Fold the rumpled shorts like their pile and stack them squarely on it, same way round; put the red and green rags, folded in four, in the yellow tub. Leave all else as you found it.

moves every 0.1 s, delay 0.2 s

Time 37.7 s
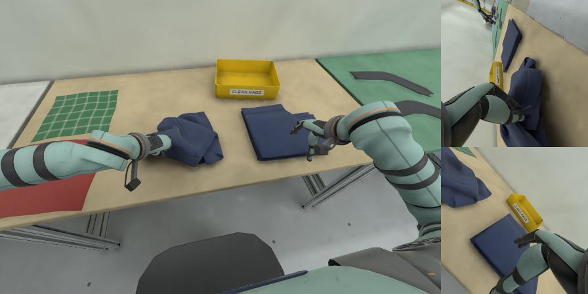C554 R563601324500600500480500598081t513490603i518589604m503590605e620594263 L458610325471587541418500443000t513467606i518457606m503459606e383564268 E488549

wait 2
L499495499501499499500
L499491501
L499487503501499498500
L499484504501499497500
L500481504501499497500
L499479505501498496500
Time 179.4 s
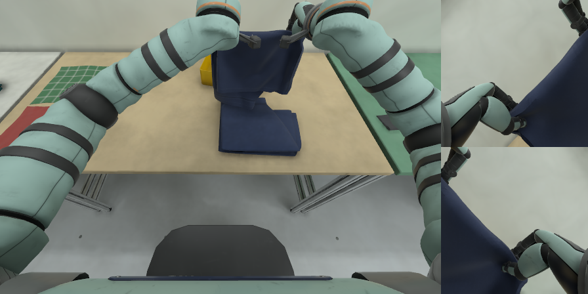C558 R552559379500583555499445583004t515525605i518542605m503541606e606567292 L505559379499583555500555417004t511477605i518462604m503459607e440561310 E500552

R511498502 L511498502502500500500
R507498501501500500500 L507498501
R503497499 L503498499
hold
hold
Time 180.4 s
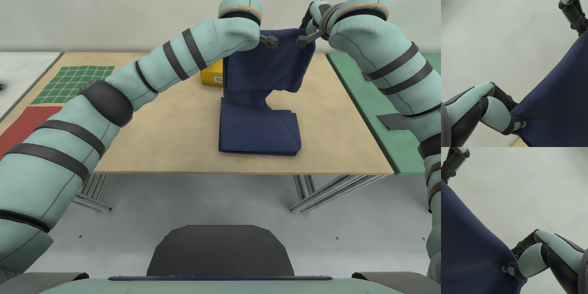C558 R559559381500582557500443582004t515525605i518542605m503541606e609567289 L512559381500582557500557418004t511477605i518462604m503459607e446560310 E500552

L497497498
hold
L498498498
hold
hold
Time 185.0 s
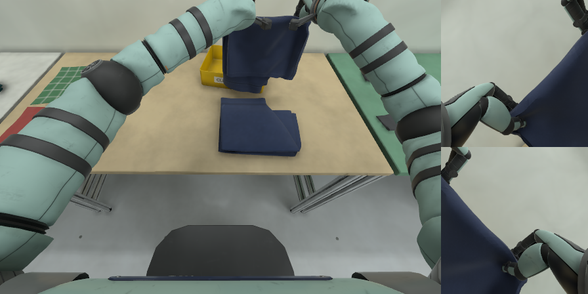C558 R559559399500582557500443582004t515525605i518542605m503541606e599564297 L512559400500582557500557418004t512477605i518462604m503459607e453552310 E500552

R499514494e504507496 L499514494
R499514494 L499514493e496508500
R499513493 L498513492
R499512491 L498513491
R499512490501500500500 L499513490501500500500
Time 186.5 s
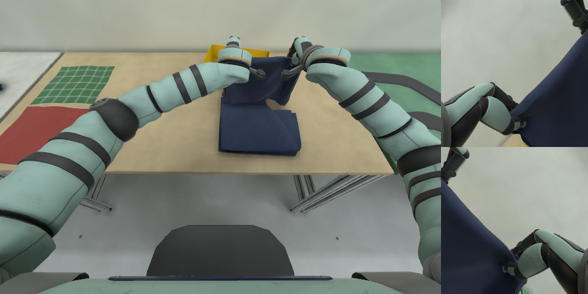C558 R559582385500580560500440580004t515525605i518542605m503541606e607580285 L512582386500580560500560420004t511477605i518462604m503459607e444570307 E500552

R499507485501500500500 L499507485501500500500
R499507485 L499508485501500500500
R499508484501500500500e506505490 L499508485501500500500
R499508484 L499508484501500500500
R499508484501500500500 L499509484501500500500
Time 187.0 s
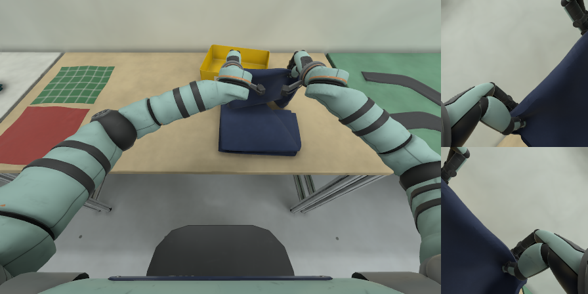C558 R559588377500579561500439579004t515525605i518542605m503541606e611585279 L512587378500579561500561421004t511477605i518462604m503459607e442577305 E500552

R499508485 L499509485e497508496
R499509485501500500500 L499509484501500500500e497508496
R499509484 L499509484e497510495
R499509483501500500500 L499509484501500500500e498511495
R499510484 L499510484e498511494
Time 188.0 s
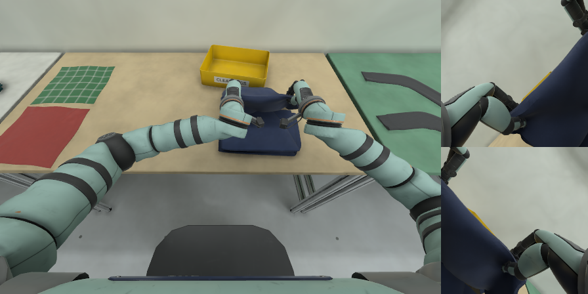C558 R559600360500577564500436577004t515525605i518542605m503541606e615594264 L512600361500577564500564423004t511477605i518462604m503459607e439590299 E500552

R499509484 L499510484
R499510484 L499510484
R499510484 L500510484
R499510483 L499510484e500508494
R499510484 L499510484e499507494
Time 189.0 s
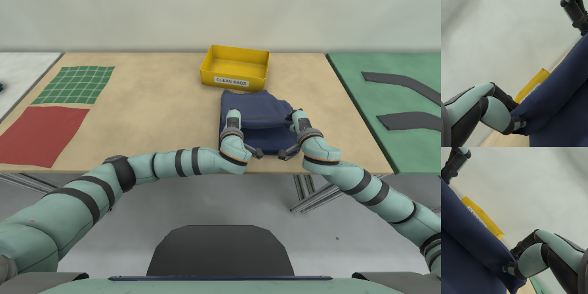C558 R559613344500577564500436577004t515525605i518542605m503541606e616600249 L512612345500577564500564423004t511476605i518462604m503459606e437601290 E500552

R499507488 L499506488e500506494
R499506489 L499506488e500505494
R499506489 L499506489
R499506490 L499506491
R499504492 L500505492
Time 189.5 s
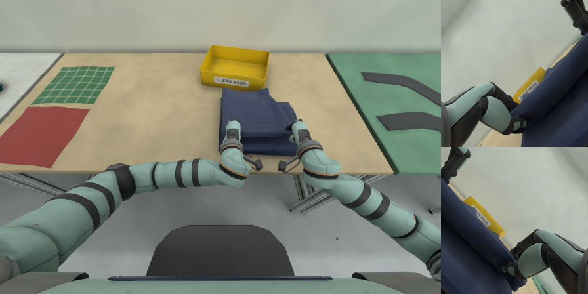C558 R559617338500577564500436577004t515525605i518542605m503541606e616602243 L512617339500577564500564423004t511476605i518461604m503459606e437605287 E500552

R499502494 L500503494
R499501496 L499501495
hold
hold
hold
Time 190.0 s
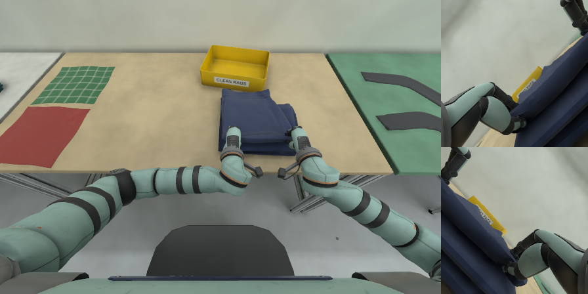C558 R559620336500577564500436577004t515525605i518542605m503541606e616603241 L512620336500577564500564423004t512476605i518461604m503459606e437606285 E500552

hold
hold
hold
R498498499
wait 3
R499498497 L499500497
R499499495501500500500 L498501495501500500500
R498501493 L498501493
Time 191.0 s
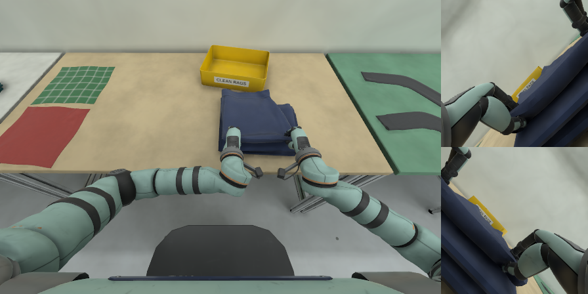C558 R559620335500577564500436577004t515525605i518542605m503541606e616603240 L512620336500577564500564423004t512476605i518461604m503459606e437607285 E500552

R498502492501500500500e501500495 L498502492501500500500
R498503491e501500495 L498503491501500500500
R498503491501500500500 L498504491501499500500
R498503491502500500500 L498504491501500500500
R498504491 L498505491m502515491
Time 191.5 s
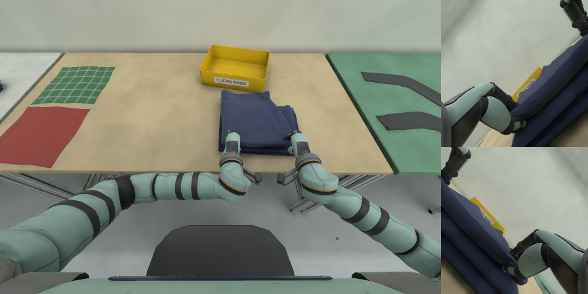C558 R559621332500575566500434575004t515525605i518542605m503541606e616603237 L511621333499575566500566425004t512476605i518461605m503458607e437609283 E500552

R498503493 L498505493500500500500
R498503495 L498505494
hold
Ri497477487 L499505498
hold
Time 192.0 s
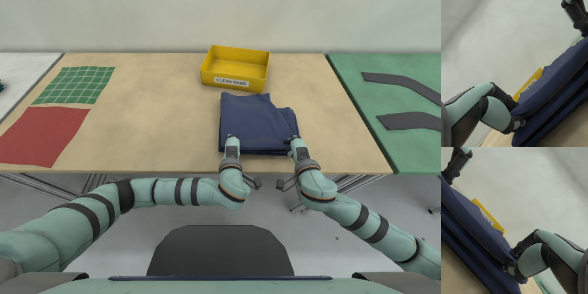C558 R558623329500574567499433574004t515525605i518542605m503541606e615604235 L511622330500574568500568426004t512475604i518459605m503457607e436610282 E500552

hold
R499499499t502533485i497480489m502488493 L499502499t504468486i496520489m501514492
R499497499t500519493i499493496m501499497 L499500499t503481493i499505497m500502496e500499502
R499496499500500500500t498502499i500510500m501512499 L499498499t501497499i500489500m500488500e500498503
R499495499t498496500i500512500m501515499 L499496499t501504500i500484501m500487499
R500493499t498494500i500514499m501514499 L499493499t501506500i499484499m500488498
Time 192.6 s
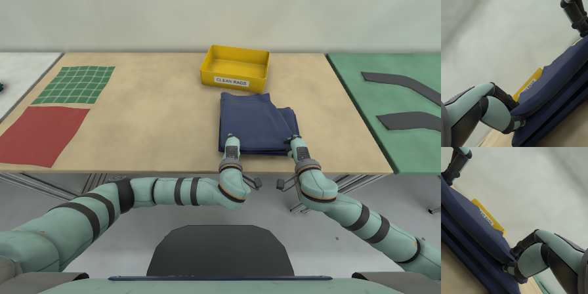C558 R558622329500574567500433574007t515526604i518546606m503546606e616604234 L511621330500574567500567426007t512474604i519455606m503453606e436609282 E500552

R500493499t498493500i499511499m500508500 L499492498t500507500m500492498
R499495499t499497500i500504500m500502500 Lt500503500i499497499m500497499
Rt500499500 Lt500500501i500501500m500500501
Rt500501500 L499499500
Ri500499500 Lt500499500
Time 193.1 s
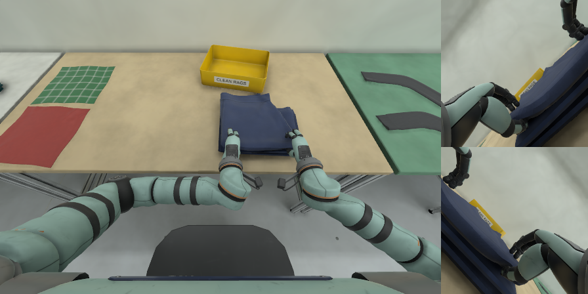C558 R558620329500574567500433574027t512520604i518559605m504558605e616603235 L511619330500575567500567425027t513480604i518441605m503441605e436609282 E500552

Ri500499500 Lm500501500
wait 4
L499499500
hold
hold
hold
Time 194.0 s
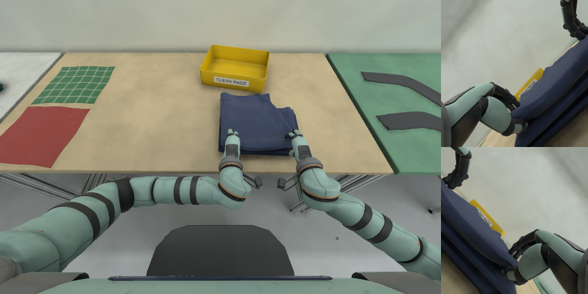C558 R558620329500574567500433574025t513521604i518558605m504558605e616604235 L511620330499575567500567425025t513480605i518442605m503442605e436609282 E500552

hold
Re492508492
Re478522479
R499499499e467529472
Re461528472
Re458525475
Re456522478
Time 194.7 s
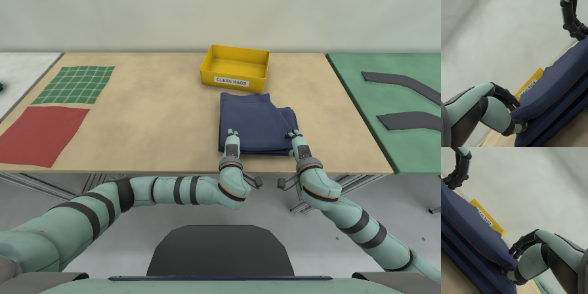C558 R558620329500575567499433575025t512521604i518558605m504558605e603614224 L511619330500575567500567425025t513480605i518442605m503442605e436609282 E500552

R499499498e462516483 L499499498
R499498495500500500500e480507489 L500498496
R500498492499500500500e494501492 L500498492499500500500
R500498489e500498492 L499498489498500500500
R499497487498500500500e502497491 L499498487498500500500
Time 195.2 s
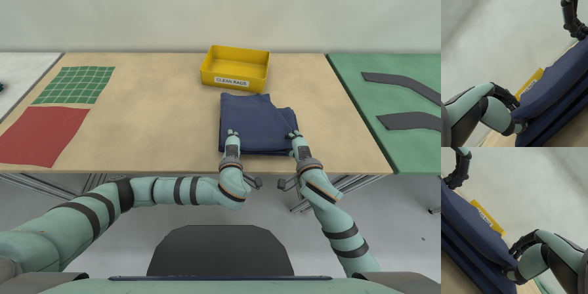C558 R558620328500575566499434575025t512521604i518558605m504558605e589621216 L511619329500575566500566425025t513480605i518442605m503442605e437610281 E500552

R499497487497500500500 L500497486498500500500
R499496488497500500500 L500497488498500500500
R499496491497500500500 L499497491497500500500
R500495495496499500500 L498496495496500500500
R501493498493497499500 L497494498492502500500
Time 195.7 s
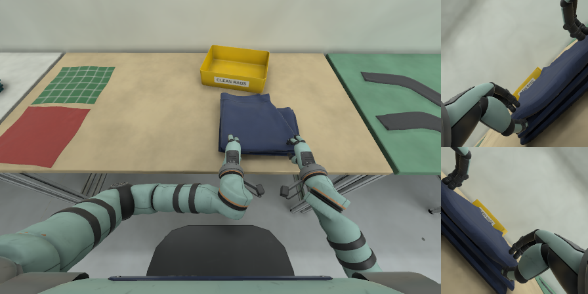C558 R558619322499578563500437578025t512521604i518558605m504558605e590619212 L511619323500578563500563422025t513479605i518442605m503442605e437613278 E500552

R502489501490496499500 L495490500489504501500
R504485502488495499500 L490485501488505501500e492496505
R505480504487496498500e500505532 L486481502488505501500
R505478504488495498500e458523530 L484479502489505501500
R504479503489494499500e480511534 L483478502490505500500
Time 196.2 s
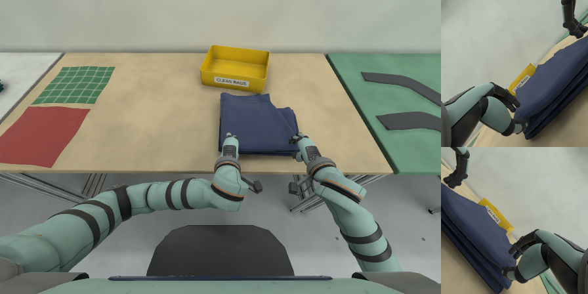C558 R560614322497588548493452587025t512521604i518558605m504558605e596618224 L508614322502588548494548412025t513479604i518442605m503442605e434612279 E500552

R504478503489495499500e518491541 L482477503490504500500
R507476505490496499500 L484477504490504501500
R507480506492497499500 L487481504492503501500
R505485505494498499500 L489486503495502501500
R502491502 L493492501
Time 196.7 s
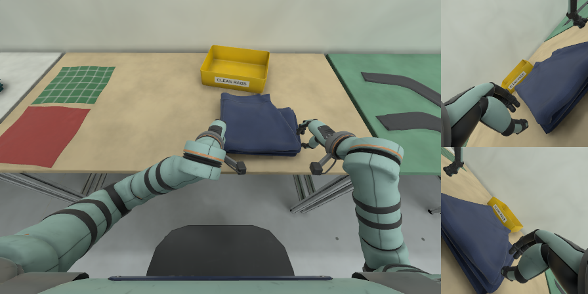C558 R563603324495595530484470594025t512521604i518558605m504558605e597617244 L499603324505596529485529406025t513479604i518442605m503442605e435612279 E500552

L497496499
L499498498500500500500
hold
hold
R499498499 B500503500
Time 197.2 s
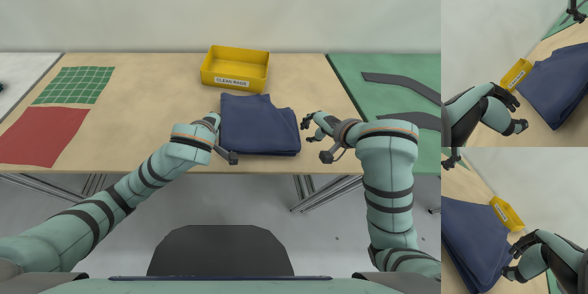C558 R564600325496597526483474595025t512521604i518558605m504558605e599615247 L497601324504597526483526405025t513479604i518442605m503442605e435612279 E500552

B501508500
B502514500
B503521500
B505527500
B506533501
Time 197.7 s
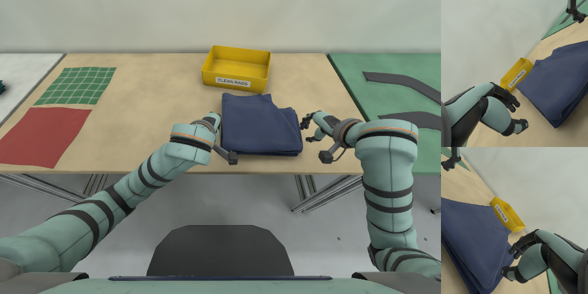C558 R564601325495597526483474595025t512521604i518558605m504558605e596615248 L496601324504597526484526405025t513479604i518442605m503442605e432612279 E500552

B506539501
B507544500
L498498499 B508548500
B508552501
B509557501
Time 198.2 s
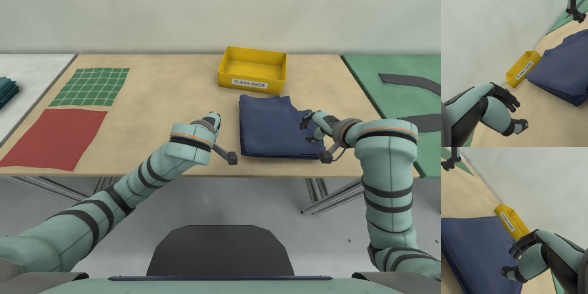C558 R564600325495597526483474595025t512521604i518558605m504558605e596615248 L497601324504597526484526405025t513479604i518442605m503442605e431612279 E500552

B510561501
B510563501
B510565501
B511568501
B511570501
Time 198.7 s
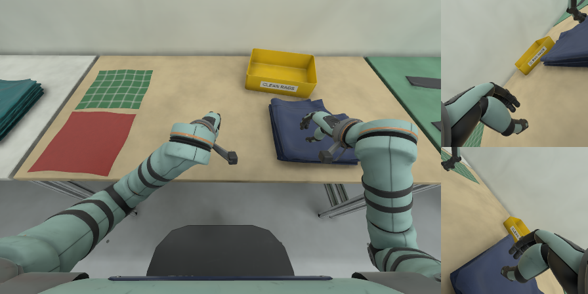C558 R564600325496597526483474595025t512521604i518558605m504558605e595615248 L497601324504597526484526405025t513479604i518442605m503442605e431612279 E500552

B511570501
B511570501
B511570501
B511569501
B511568501
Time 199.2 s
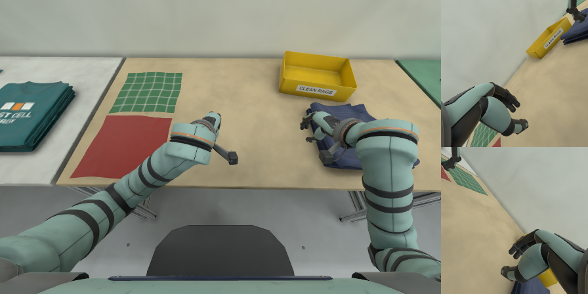C558 R564600325496597526483474595025t512521604i518558605m504558605e595615248 L497601324504597526484526405025t513479604i518442605m503442605e431612279 E500552

B511566501
B510563501
R500499499 B509560500
B509556500
B509553501
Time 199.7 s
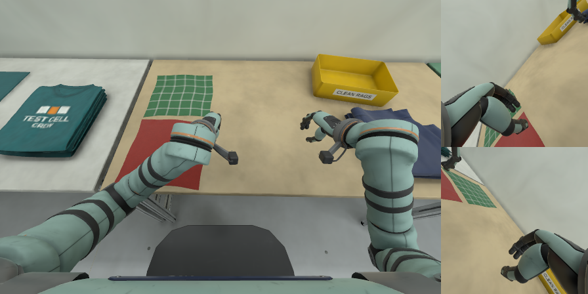C558 R564600324496597526483474595025t512521604i518558605m504558605e597615247 L497601324504597526484526405025t513479604i518442605m503442605e433612279 E500552

B508548501
B507543501
B506538501
B505533500
B504527500
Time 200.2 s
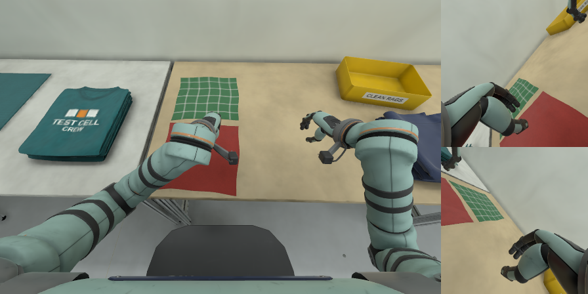C558 R564600324496597526483474595025t512521604i518558605m504558605e598615247 L497601324505597526484526405025t513479604i518442605m503442605e434612279 E500552

B503520500
B502514500
B501508500
hold
hold
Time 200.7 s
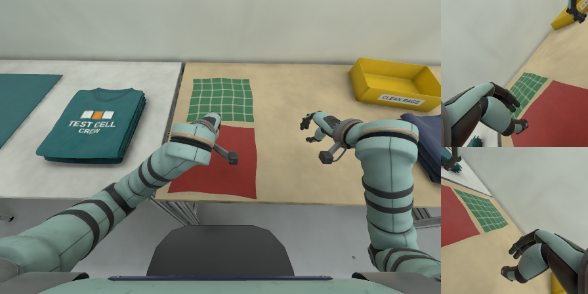C558 R564600324496597526483474595025t512521604i518558605m504558605e600615247 L497601324505597526484526405025t513479604i518442605m503442605e436612279 E500552

R494501498499501500500t500498500i500502500m500502500 L497501499499500500500t500502500i500498501m500498500
R484504498498502500500t500492500i500508500m500508500 L489504500498499500500t500508500i500492501m500492500
R473507498497503500500t500487500i500513500m500513500 L482507500497499500500t500513500i500488500m500487500
R466510497496504499500t500484500i500516500m500516500 L478510500496499501500t500516500i500484500m500484500
R463512496495504499500t500483500i500516500m500516500 L476513500495498501500t500517500i500484500m500484500
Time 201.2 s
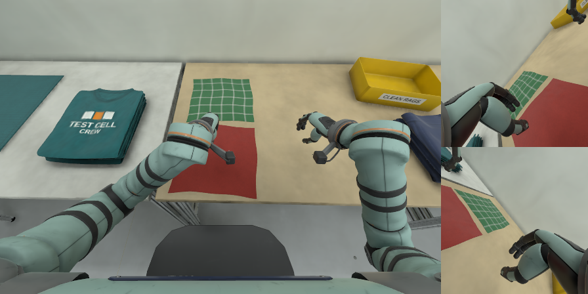C558 R559602324496597524485476596034t512516605i518563605m504563605e595617250 L494602325504597524484524404034t513484605i518437606m503437606e431613277 E500552

R463514496495505500500i500511500 L476514500495497501500e478501491
R465514496495505500500 L478514500495498501500
R468514496494505500500 L479513501495498501500
R471514497494505500500 L481514501494498501500
R474514498494505500500e478503505 L484514500494498500500
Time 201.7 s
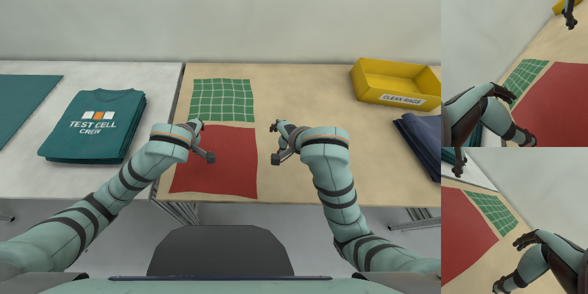C558 R540611322499599515494485599071t512497605i518581605m504581605e578622255 L482610325502599514487514402071t513503605i518419606m503419606e421613272 E500552

R479514498495505500500e489500507 L487514500495498501500
R483514498495505500500e495499508 L490514500495497501500
R488514499495505501500e498498507 L493514500495497501500
R491514499495504501500e498499504 L495514500495498501500
R494515499497502500500e502499500 L497515499
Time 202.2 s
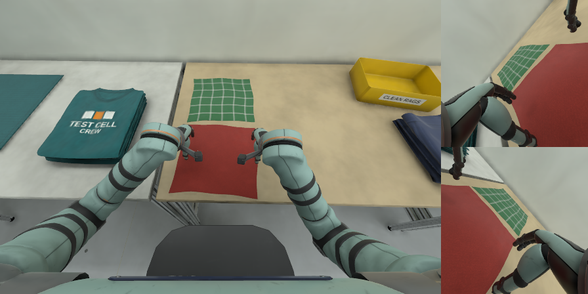C558 R528619321500600504504496600072t512497605i518581605m504581605e571622258 L474619325500600504492504400072t513503605i518419606m503419606e417614268 E500552

R496516499e504501495 L498515499
R497514498e506501495 L498514499
R498512499e508500498 L499512499
R499509499e508499499 L500509499
R501507499 L500507499
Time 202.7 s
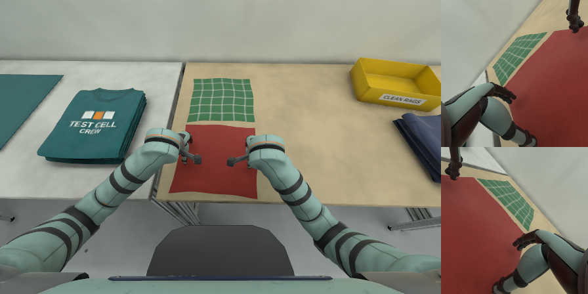C558 R525628321500600500507500600072t512497605i518581605m504581605e573622257 L473628325500600500493500400072t513503605i518419606m503419606e413614265 E500552

R501504499 L500504499
R500502499 L500502499
R500501499
L500500499m500499500
hold
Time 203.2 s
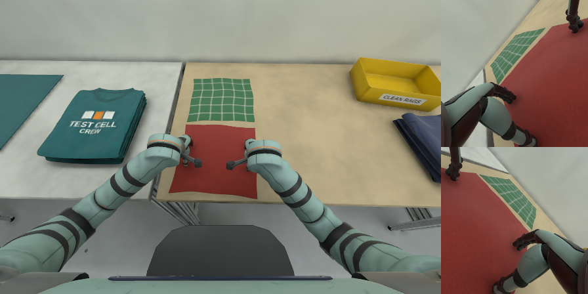C558 R525632321500600500507500600072t512497605i518581605m503581605e575622256 L472631325500600500493500400072t513503605i518419606m503419605e412614264 E500552

hold
hold
R500500500
hold
Rt501500500m500500501
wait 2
R500501499t500505500i500496500m500495500 Lt500495500i500503500m500505500
hold
Rt500505500i500496500m500495500 Li500503500m500505500
Rt500505500i500496500m500495500 L500500499t500496500i500503500m500505500
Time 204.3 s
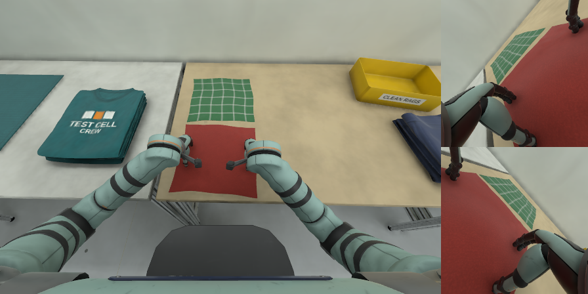C558 R525632322500600501507499600067t513500604i518578605m503580605e576622257 L472631325500600501493501400066t513500605i518421606m503421605e412614264 E500552

Rt500505500i500495500m500494500 Lt500496500m500505501
Rt500506500i500495500 Lt500496500i500503500m500505501
Rt500506500i500495500m500495501 Lt500496500i500503500m500505500
Rt500506500i500495500m500495501 Lt500496500i500503500m500505500
Rt500505500i500495500m500495500 Lt500496500i500503500m500505500
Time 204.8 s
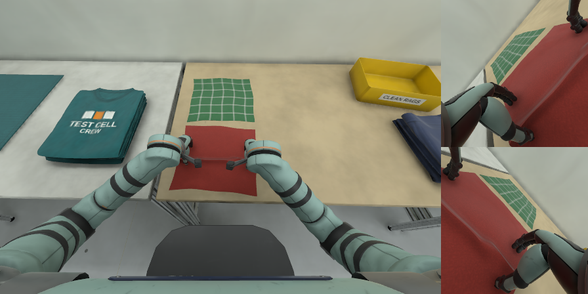C558 R525632322500600501507499600056t513505604i518573605m503574605e575622257 L472631325500600501493501400057t513495605i518425606m503425605e412614264 E500552

Rt500505500i500495500m500495500 Lt500496500i500503500m500505500
Rt500505500i500495500m500495500 Lt500496500i500503500m500505500
Rt500505500i500495500m500495500 Lt500496500i500503500m500505500
Rt500505500i500495500m500495500 Lt500496500i500504500m500505500
Ri500495500m500495500 Lt500496500m500505500
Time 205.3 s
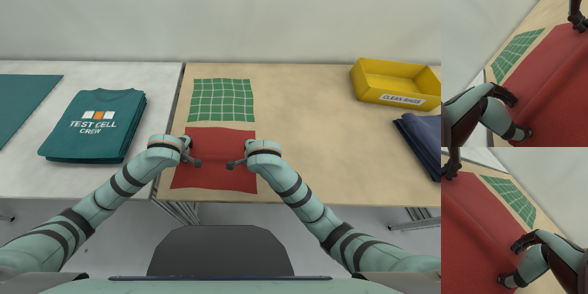C558 R525632322500600501507499600044t513510604i518567605m503568605e575622257 L472631325500600500493500400048t513491605i518429606m503431605e412614264 E500552

Rt500505500i500495500m500496500 Lt500496500i500504500m500505500
Ri500495500m500496500 Lt500496500i500505500m500505500
Rt500504500i500495500m500496500 Lt500496500i500505500m500505500
Rt500504500i500495500m500496500 Lt500496500i500505500m500505500
Rt500504500i500495500m500496500 Lt500496500i500506500m500505500
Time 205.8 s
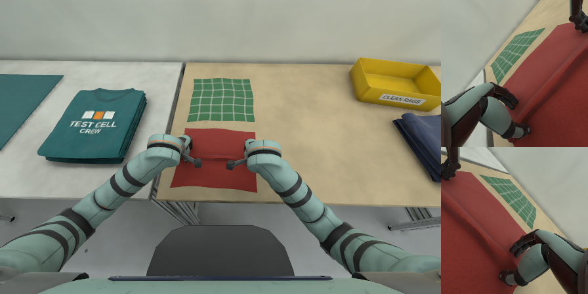C558 R525632322500600501507499600034t512515604i518561605m503561605e575622257 L472631325500600500493500400037t513486605i518435606m503438605e412614264 E500552

Rt500505500i500494500m500496500 Lt500495500i500506500m500505500
Ri500494500m500496500 Lt500495500i500506500m500505500
Rt500505500i500494500m500496500 Lt500495500i500507500m500505500
Rt500505500i500494500m500496500 Lt500495500i500507500m500505500
Rt500505500i500493499m500496500 Lt500494500i500507500m500505500
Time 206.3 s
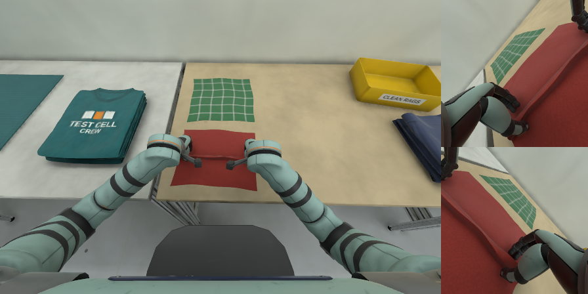C558 R525632322500600501507499600023t512519604i518555606m504555605e575622257 L472631325500600500493500400024t513481605i518443606m504445605e412614264 E500552

Rt500505500i500493499m500496500 Lt500494500i500508500m500505500
Rt500505500i500494500m500495500 Lt500494499i500508499m500505500
Rt500505500i500496500m500495500 Lt500493500i500509499m500505500
Rt500506500i500495500m500495500 Lt500493500i500503499m500505500
Rt500506499i500494499m500495500 Lm500505500
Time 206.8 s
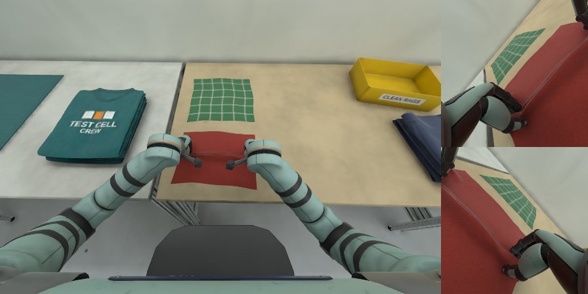C557 R525632322500600500507500600010t513525605i518547606m504548605e575622257 L473631326500600500493500400010t513475605i518452606m504453605e412614264 E500552

Rt500507499i500494499m500495500 Lt500495499m500505500
Rt500503499i499494498m500495500 Lt500497499m500506500
Rm500495500 Lt500491498i500505499m500502499
Rt500504499i499499499m500498499 L500501500t502479492i499513495m500504496
Rt501516495i499493497m500496497 Lt504468485i498520491m501508494
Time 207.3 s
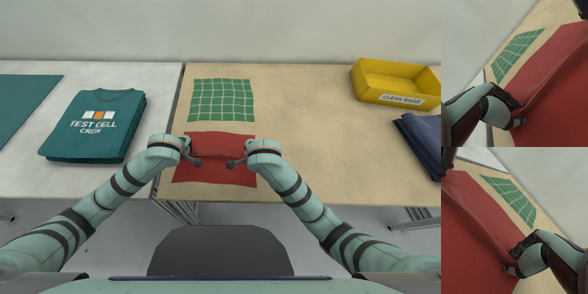C557 R525632322500600500507500600003t513526605i518541605m503542606e575622257 L473631326500600500493500400003t513471605i518452606m503460605e412614265 E500552

Rt503528489i498485493m501493495 Lt504467482i498520489m501510494
Rt504534483i498479489m501491494
hold
Rm500491495
Rt505532483i498480488m501491495
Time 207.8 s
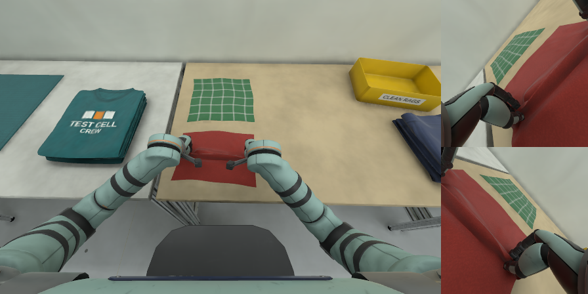C557 R525632322500600500507500600000t512530604i517540605m503540604e575622257 L473631326500600500493500400000t513466604i518455605m503459605e412614265 E500552

Lm501510494
hold
hold
hold
hold
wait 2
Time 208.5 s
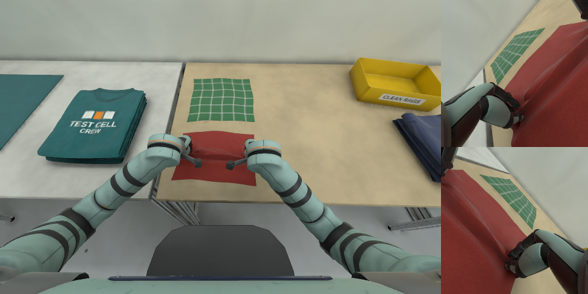C557 R525632322500600500507500600000t512531604i517540605m503540604e575622257 L473631325500600500493500400000t513466604i518455605m503459604e412614264 E500552

R500497500 L500497500
R500494500 L500494500
R501489499i497479488 L500489499
R501485498 L500485498
R500482499i497479488e489500504 L500482498
R500481499m502490495e492497509 L501480499
R500481499e495496512 L501480500
